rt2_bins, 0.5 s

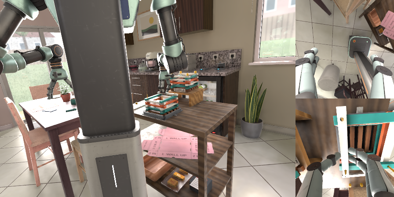R 437 -306 131, 1 0 -100, -64 77 0, 18, tips 0 -19 145, 12 17 147, -12 17 147. L 260 300 220, 0 0 -100, 0 -100 0, 126, tips 0 75 145, 12 -74 147, -12 -74 147. Base. Camera -646 -111 385, 97 -6 -26, -9 -99 -9

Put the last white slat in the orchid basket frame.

0 129 128 137 128 128 128 202 128 126 128 128 131 128 128 130 128 128 128 128 128 128 128 0 128 128 128 128 128 128 128 128 128 128 128 128
